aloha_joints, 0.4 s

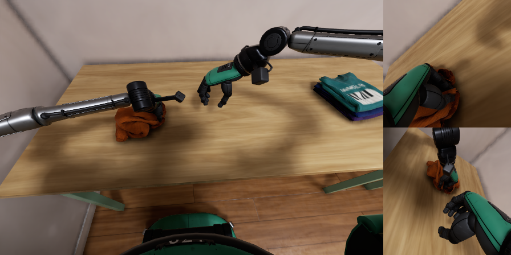R joints 114 56 -109 110 110 -46 -22, 478 -102 140, 0 0 -100, 36 93 0, 32, tips 15 23 124, 21 70 125, 4 70 126, -12 71 122, -28 72 110. L joints 80 42 -90 109 37 -73 79, 530 95 24, -1 0 -100, -100 -6 1, 1, tips 16 -34 125, 22 -51 126, 5 -51 126, -13 -49 122, -27 -49 109. Torso joints 225. Base. Camera 142 -6 466, 59 -5 -81, -7 -100 1
[1.397, 0.732, -1.564, 1.899, 0.647, -1.279, 1.379, 0.02, 0.016, -0.034, 0.125, 0.022, -0.051, 0.126, 0.005, -0.051, 0.126, -0.013, -0.049, 0.122, -0.027, -0.049, 0.109, 1.991, 0.970, -1.908, 1.928, 1.912, -0.802, -0.387, 0.33, 0.015, 0.023, 0.124, 0.021, 0.070, 0.125, 0.004, 0.070, 0.126, -0.012, 0.071, 0.122, -0.028, 0.072, 0.110, 0.225, 0.000, 0.000, 0.000]

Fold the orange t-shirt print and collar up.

[1.418, 0.753, -1.540, 1.935, 0.662, -1.305, 1.369, 0.00, 0.022, -0.082, 0.097, 0.018, -0.024, 0.112, 0.005, -0.036, 0.118, -0.013, -0.047, 0.121, -0.027, -0.050, 0.109, 1.994, 0.996, -1.903, 1.934, 1.916, -0.815, -0.395, 0.33, 0.015, 0.023, 0.125, 0.021, 0.070, 0.125, 0.004, 0.070, 0.126, -0.012, 0.071, 0.122, -0.028, 0.072, 0.110, 0.225, 0.000, 0.000, 0.000]
